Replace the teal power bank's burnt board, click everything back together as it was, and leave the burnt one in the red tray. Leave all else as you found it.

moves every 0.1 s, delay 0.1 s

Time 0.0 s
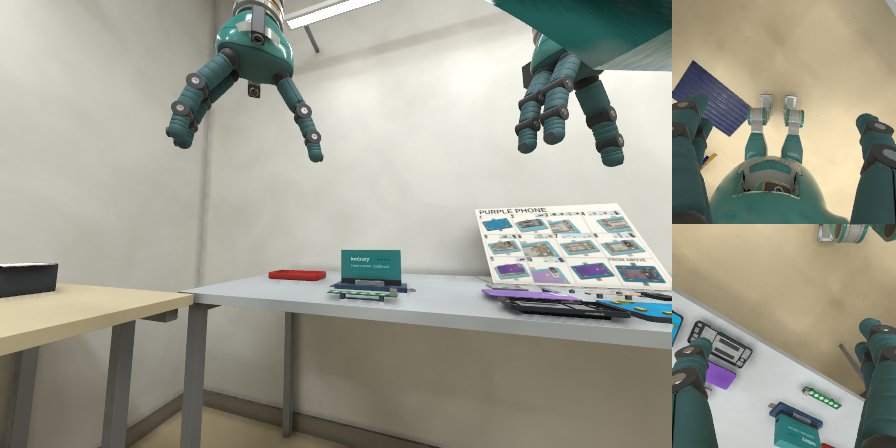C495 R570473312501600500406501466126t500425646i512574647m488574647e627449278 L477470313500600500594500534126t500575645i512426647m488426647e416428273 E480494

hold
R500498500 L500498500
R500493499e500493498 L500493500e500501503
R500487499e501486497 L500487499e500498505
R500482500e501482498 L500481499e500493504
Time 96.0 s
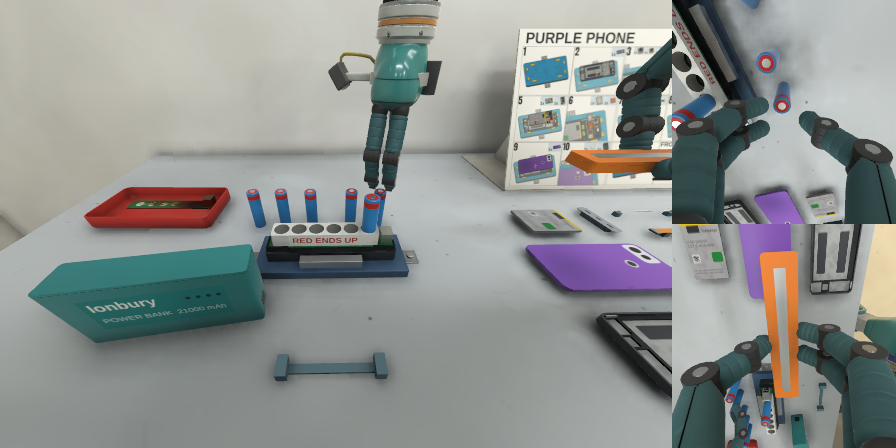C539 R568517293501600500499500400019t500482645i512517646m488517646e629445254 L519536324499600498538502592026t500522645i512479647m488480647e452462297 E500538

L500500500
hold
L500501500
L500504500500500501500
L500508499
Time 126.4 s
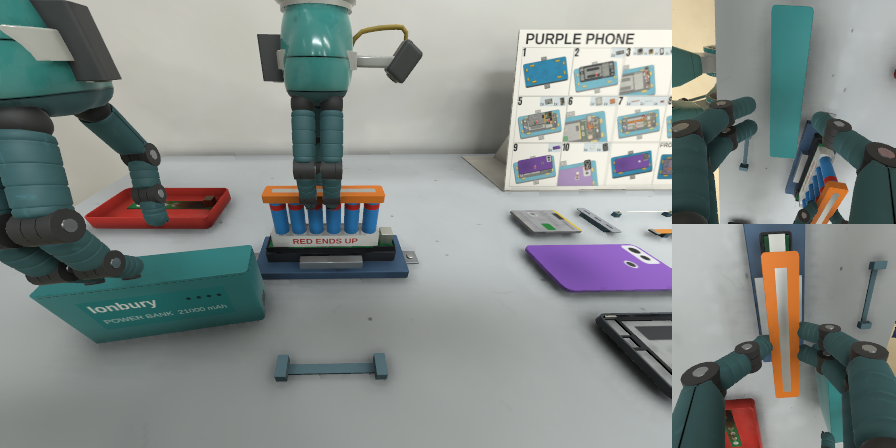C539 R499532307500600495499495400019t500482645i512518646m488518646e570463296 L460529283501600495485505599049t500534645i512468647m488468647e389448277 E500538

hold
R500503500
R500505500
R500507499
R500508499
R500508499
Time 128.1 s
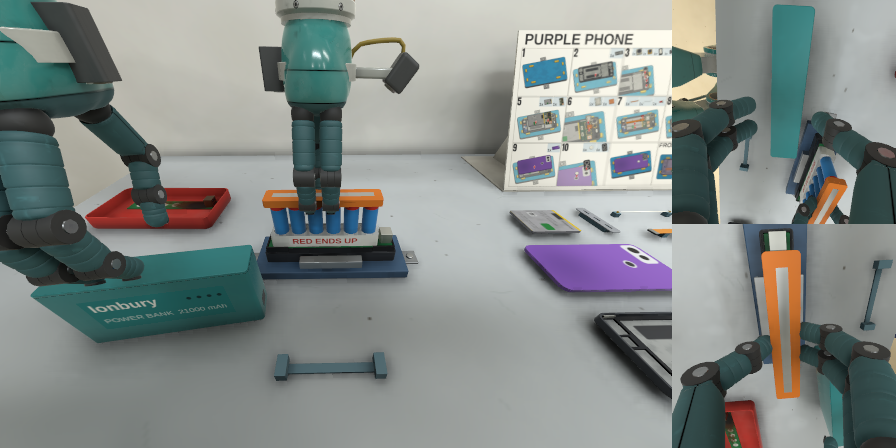C539 R499534307500600495499495400019t500483644i512519645m488519646e570464297 L460529283501600495485505599049t500534645i512468647m488468647e389448277 E500538

R500511499
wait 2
R500507499
R500503499
R500500499
R500497499
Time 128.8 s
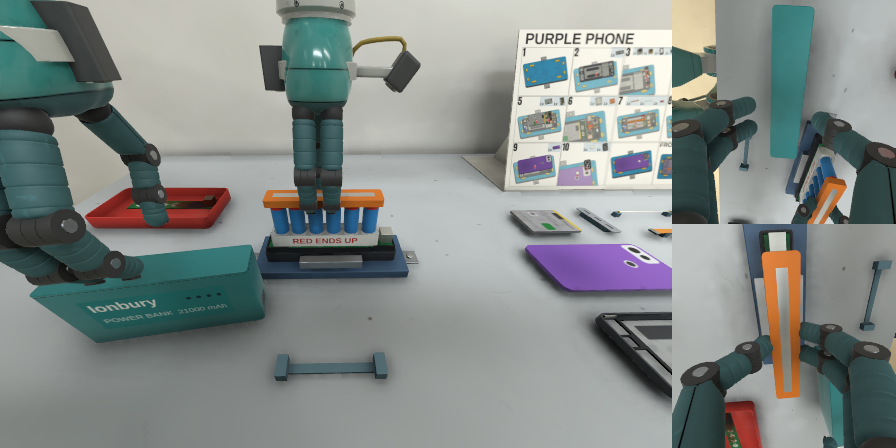C539 R499533307500600495499495400019t500483644i512519645m488519646e570463296 L460529283501600495485505599049t500534645i512468647m488468647e389448277 E500538

hold
hold
Rt500524488i500482493m500482493 L500504500
R500499500t500508497i500494498m500494498 L499510500
Rt500499500i500501500m500501500 L499517499
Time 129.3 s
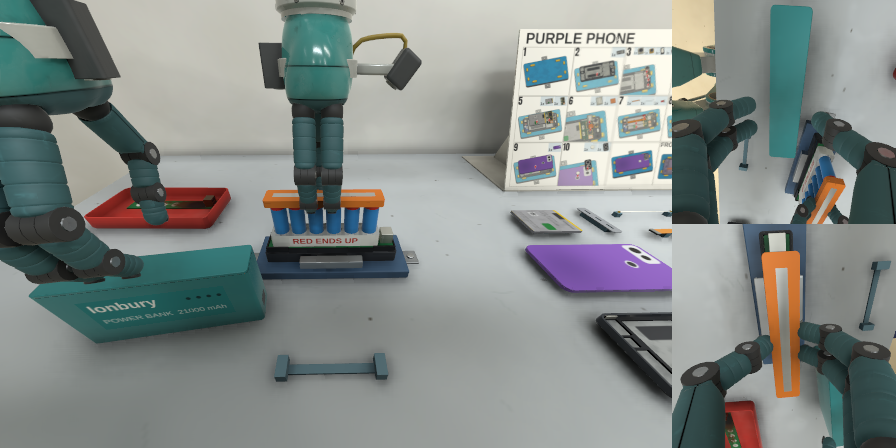C539 R499533307500600495499495400019t500483645i512519646m488519646e570463296 L460529283501600496485505599049t500534645i512468647m488468647e389448277 E500538

Rt500498500i500502500m500502500 L500523499
R500494500t500497500i500503500m500503500 L500526499500501500500e505513506
R501488500t500497500i500504500m500504500 L500525500t500496500i500504500m500504500
R508481498t500494500i500505500m500505500 L500519500501500500500t500495500i500505500m500505500
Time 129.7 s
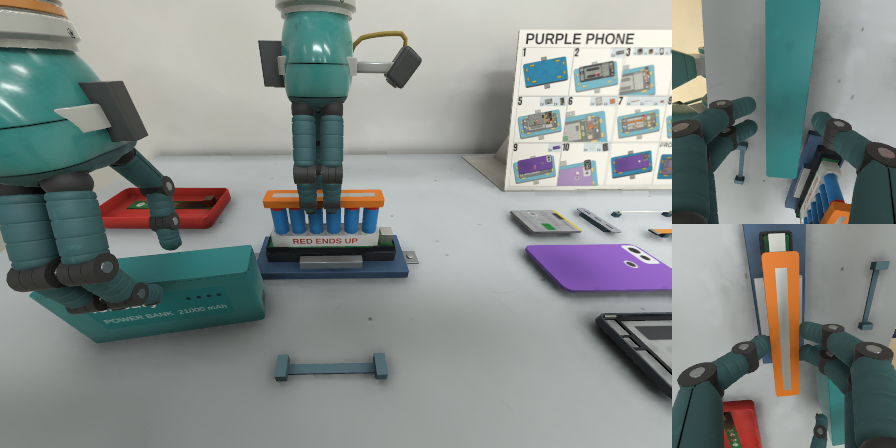C539 R499532307500600495499495400025t500480645i512521646m488521646e570463296 L460538283501600495485505599049t500534645i512468647m488468647e390453279 E500538

R518478497e517483497 L500512500i500505500m500505500
R533483495t500487500i500511500m500510500 L500506500t500495500i500505500m500505500
R545491493t500481500i500518500m500518500 Lt500495500i500505500m500505500
R550495491 Lt500495500i500505500m500505500
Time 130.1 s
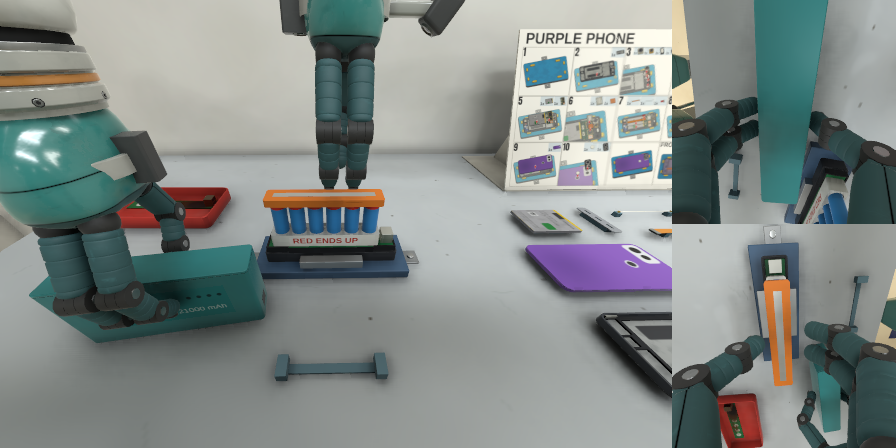C539 R506523305500600495499495400038t500472645i512527646m488527646e578456295 L460544283501600496486504599038t500529645i512473647m488473647e391456280 E500538

R550495491i500510500 Lt500498500i500505500m500505500
R550495492m500504500 Lt500495499i500504499m500504499
R550496492 Lt500482494i500513496m500513496
R549496492e541490471 Lt500470487i500521492m500521492
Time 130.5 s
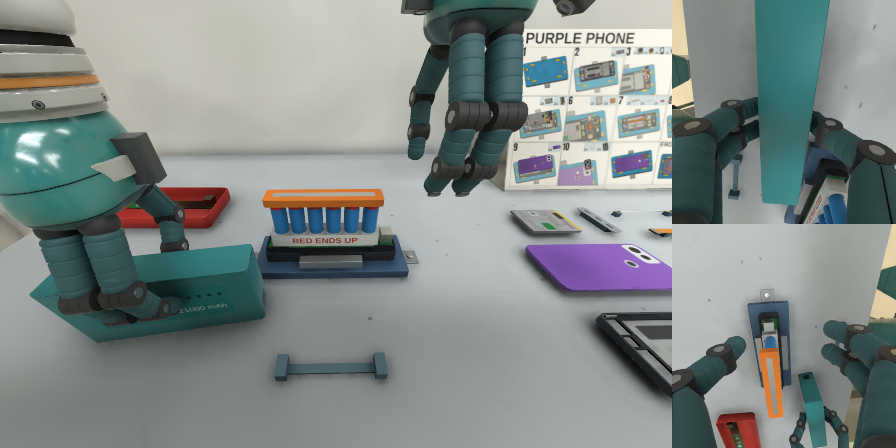C539 R528521301500600495498495400069t500457645i512543646m488542646e599454286 L460544283501600496485504599033t500526646i512476647m488476647e391456280 E500538

R549495492 Lt500468484i500524490m500524490
R549495492 Lt500468485i500526490m500526490
R548496492
R545496493
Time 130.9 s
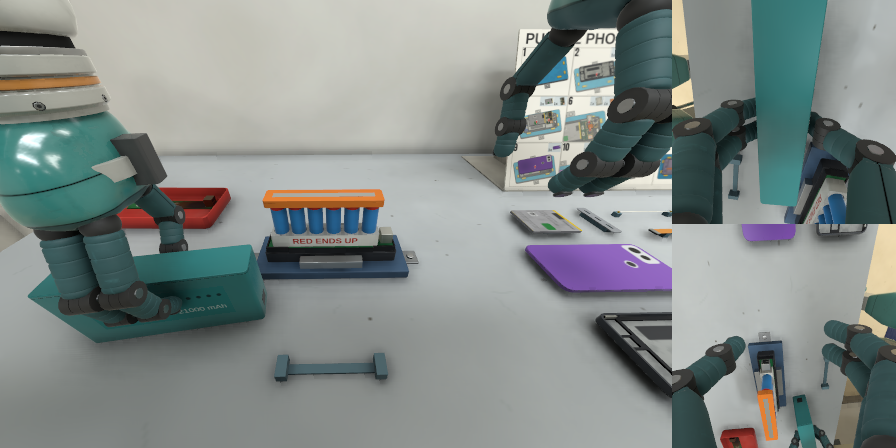C539 R550519297500600495498495400070t500456645i512543646m488543646e617450272 L460544283501600496485504599029t500523645i512477646m488477646e391457280 E500538

R540496494501500500500
R528497495
R517498497
R508499499
